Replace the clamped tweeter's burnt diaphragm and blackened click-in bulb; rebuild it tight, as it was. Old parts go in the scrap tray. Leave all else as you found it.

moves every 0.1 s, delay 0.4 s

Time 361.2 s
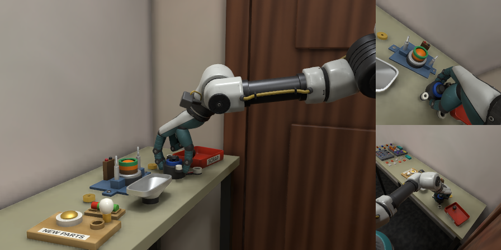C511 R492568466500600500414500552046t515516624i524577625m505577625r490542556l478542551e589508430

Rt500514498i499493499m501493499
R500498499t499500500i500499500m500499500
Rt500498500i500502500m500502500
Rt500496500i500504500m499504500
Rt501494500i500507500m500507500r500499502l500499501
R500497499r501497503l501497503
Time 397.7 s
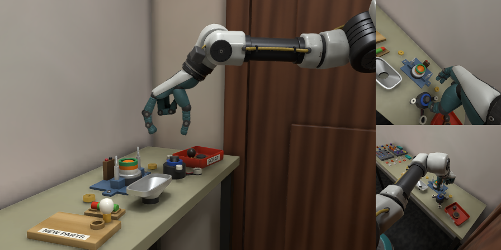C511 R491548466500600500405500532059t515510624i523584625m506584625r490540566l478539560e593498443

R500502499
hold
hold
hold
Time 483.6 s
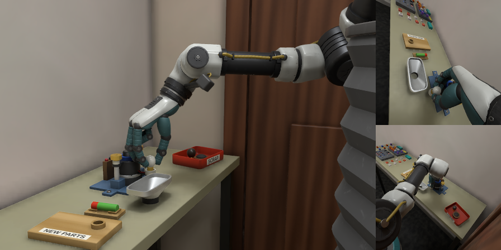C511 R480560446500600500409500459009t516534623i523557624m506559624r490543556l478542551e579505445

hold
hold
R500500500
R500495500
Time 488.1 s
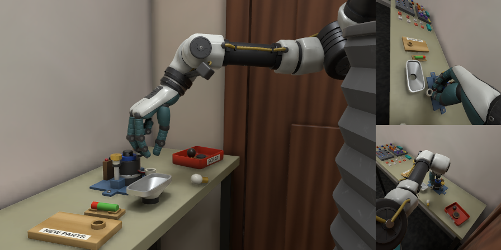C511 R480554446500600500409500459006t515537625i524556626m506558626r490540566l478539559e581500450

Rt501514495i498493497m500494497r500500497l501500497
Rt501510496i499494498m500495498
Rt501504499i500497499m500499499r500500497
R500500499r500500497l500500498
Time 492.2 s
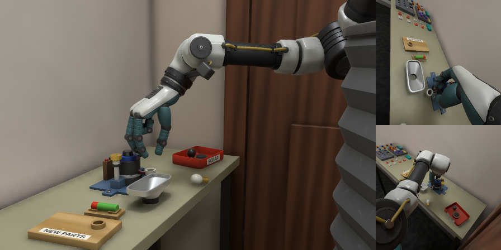C511 R481554446500600500409500459026t515527624i524567625m507568625r490539564l478539559e581500450

hold
R500501499
R500504499
R499507499
R499508498
R499507498
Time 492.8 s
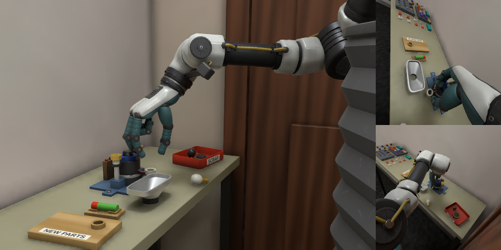C511 R481554446500600500409500459031t515524624i523569625m507570625r490540566l478539559e581501450

R500505499
R500502499
hold
hold
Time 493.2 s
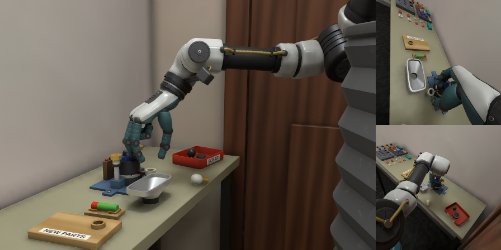C511 R480557446501600500409501459031t515524624i523569625m507570625r490540566l478539559e580503448

hold
Rt500504500i500496500m500496500
hold
Rt500504500m500496500
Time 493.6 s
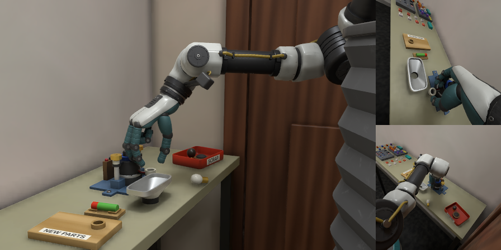C511 R480559446500600500409500459031t515524624i523569625m507570625r490540566l478539559e580503447

Rt500504500i500496500m500496500
Rm500496500
Rt500503500i500496500m500496500
Rt500503500i500496500m500495500
Rt500503500i500496500m500495500
Rt500503500i500496500m500495500
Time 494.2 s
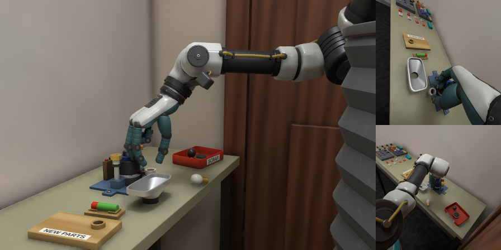C511 R480559446500600500409500459019t515530624i523564625m507564625r490540566l478539559e580503447

Rt500503500i500496500m500495500
Rt500504500i500496500m500495500
Ri500496500m500495500
Rt500504500i500496500m500496500
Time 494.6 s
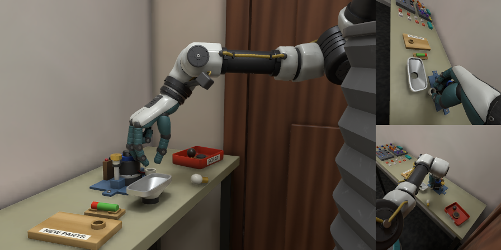C511 R480559446500600500409500459011t515533624i523559625m507558625r490540566l478539559e580503447

Rt499504500i500495500
Rt499504500
Rt500504500i500497500
Rt500503500i500499500
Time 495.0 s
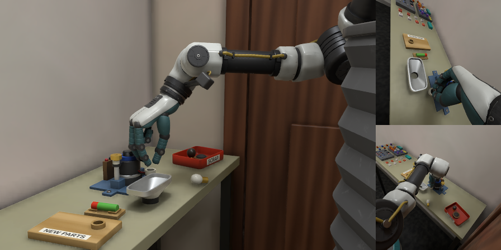C511 R480559446500600500409500459002t516537624i523554625m507552625r490540566l478539559e580503447

Rt501505499i499497499m499497499r500500499
Rt501511496i498494498m499494497r500500497l501500498
Rt501511496
Rt500503499i500498499m500498499r500500497l501501497
Rr500500497l500500497
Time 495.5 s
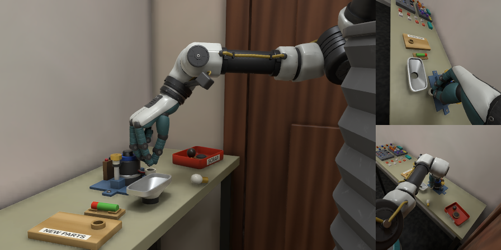C511 R480559446500600500409500459000t515541624i523551625m506551625r490540566l478539559e580503447

hold
Rr499501498l500500498
Rl500501499
hold
hold
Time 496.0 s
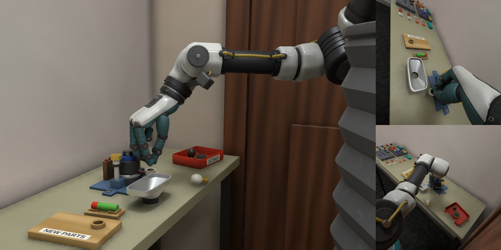C511 R480559446500600500409500459000t515541624i524550625m506550625r491540562l479540556e580503447

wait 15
R500494499
R500489499
R500481499
R500477499
R500479499
R500485499
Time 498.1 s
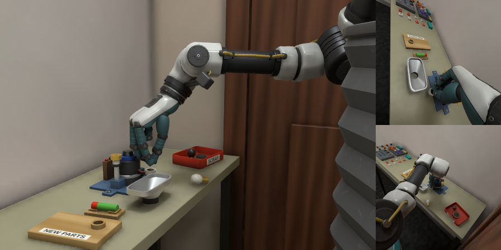C511 R480557446500600500409500459000t515541624i524550625m506550625r490541560l478540555e580502448

hold
R500496499
hold
hold
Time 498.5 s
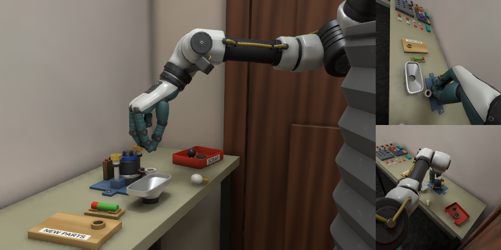C511 R480550446500600500409500459000t515541624i524550625m506550625r490541560l478540555e581498453

hold
Rt501502499i500501500
Rt500490502i501514503m499493493
Rt500475504i499532504m498487475r500500502l500500501
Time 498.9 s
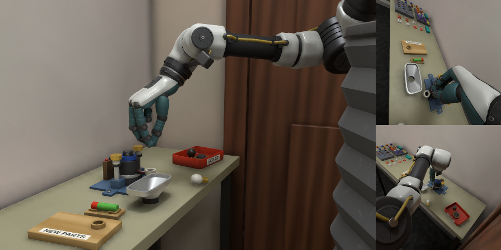C511 R480548446500600500409500459000t515541624i524550625m506550625r490541560l478540555e581498453

Rt498459501i493546500m499490459r500499503l500500502
Rt501461499i494537498m500499461r500499505
Rt501469495i496526495m501506475r500499503l500500502
Ri496512496m501505489r500500502
Rr500500501l500500502
Rt499497499m501501499
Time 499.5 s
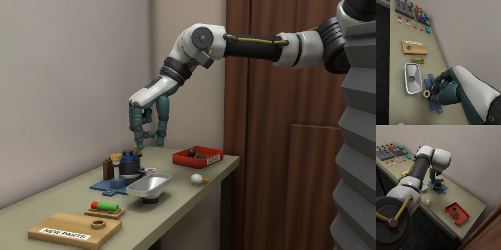C511 R480548446500600500409500459036t514512628i521588628m504537592r490541563l478540556e581498453

Rr500500501
Rl501499501
hold
Rt500502501i499499501
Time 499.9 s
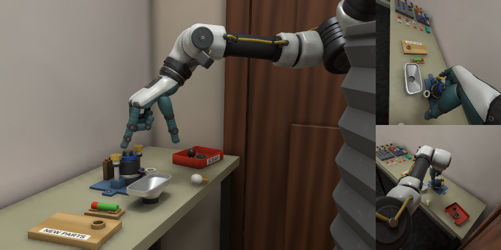C511 R480548446500600500409500459070t515488623i516603625m506543574r490540566l478540558e581498453

R502499499501504501500t500516502i499488501
R506500499503510501500t500516501
R509500499506515502500t500513500i500488500
R510500500507517502500i500490500
R510500500507518502500t500503498i500490499
R510501500507518501500t500511500i500489500
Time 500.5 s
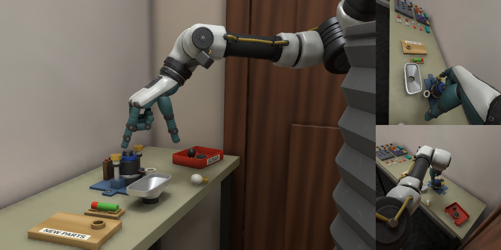C511 R481549446500600501407500463060t515495625i515595626m506543575r490540566l479539559e583498453

R509501499508518500500t500513500i500488500
R509501499508518500500t500512500i500495500
R508500500508518499500t500509500i500495500
R509501500507518499500t500501500i500496500m500500499
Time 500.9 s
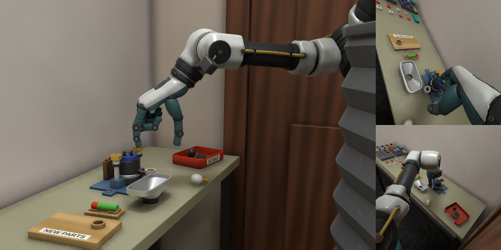C511 R485549447498599510401500487042t515506624i515582625m506543575r490540566l479539559e590504446

R508501500507518498500t500505499i501489498m500500497r500500498l500500499
R508501500508518498500t500501500i500498500m499500500r500500499l500499500
R508500500508518497500t501509499i501493499m500500499r500500498l500500499
R509501500507518497500t500499501i500503501m500500502r500500501l500500501
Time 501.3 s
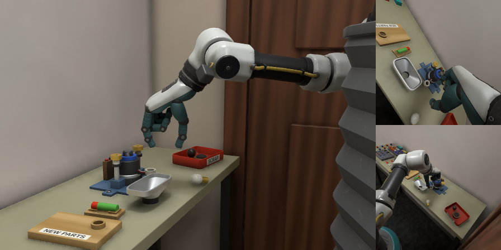C511 R489550448503598520401500513024t515520624i515574625m506543575r490540566l479539559e591512433

R508501501507518497500t500501500i500503500
R508501501507518496500
R507501501507518496500
R507501501506518495500
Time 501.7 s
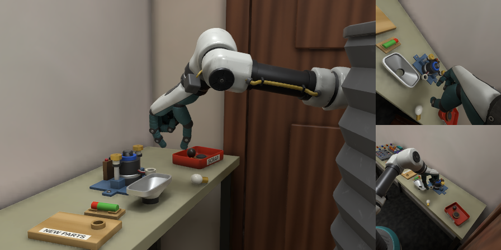C511 R493550448512595528408500538016t515524624i516567625m506543573r490540565l478539559e587518420

R508501501506518495500
R508501501505518495500t500499500
R507503501505519495500
R506504501505519494500
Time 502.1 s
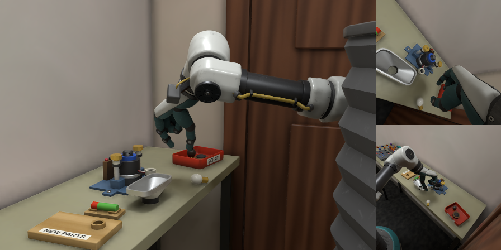C511 R497551449524592532421500561019t515523624i515571625m506543574r490540566l478539560e581520410

R504506501504518493500
R502508501504518494500
R501513500503514495500
R501519499502508497500
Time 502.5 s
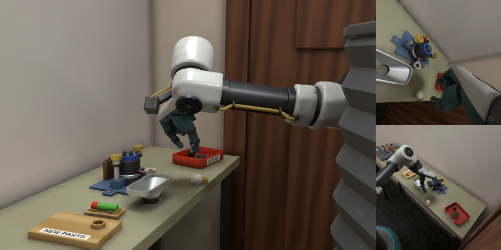C511 R500552450539587530439500580020t515523624i515571625m506543574r490540566l478539560e573520406

R500520499
R500518499
R501511499
R501504499
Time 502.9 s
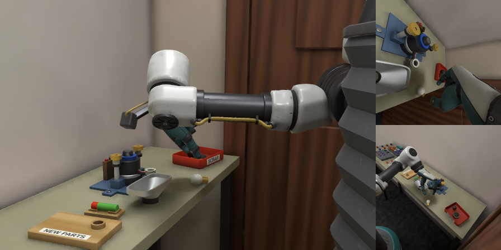C511 R502557450552582524459500591020t515522624i515571625m506543574r490540566l478539560e565519404

hold
hold
hold
R500499500
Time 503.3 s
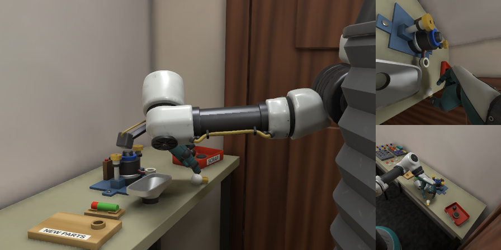C511 R502564450553582523460500591020t515522624i515571625m506543574r490540566l478539560e565519404

R501501500
R501502500
R502503500
R502503500
R502504500
R502503499
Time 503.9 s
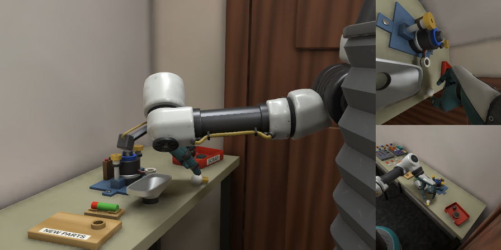C511 R502565451553582523459500591020t515522624i515571625m506543574r490540566l478539560e565519404

R502503500
R502503500
R502503500
R502503500
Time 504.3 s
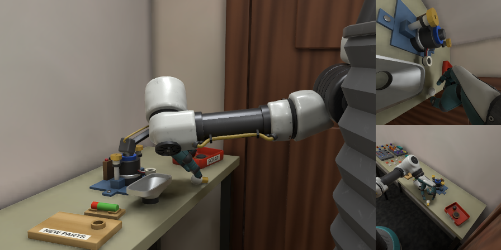C511 R503567451553582523459500591020t515522624i515571625m506543574r490540566l478539560e566519404

R502503500
R502503500
R502503500
R502502500
